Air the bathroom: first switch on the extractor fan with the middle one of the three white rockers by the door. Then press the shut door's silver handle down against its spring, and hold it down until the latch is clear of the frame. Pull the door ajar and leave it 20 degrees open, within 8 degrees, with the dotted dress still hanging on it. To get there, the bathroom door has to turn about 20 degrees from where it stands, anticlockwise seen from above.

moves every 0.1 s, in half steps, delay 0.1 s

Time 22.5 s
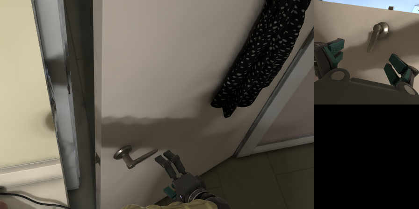C559 R541820378454554570470416546112e491706293

done
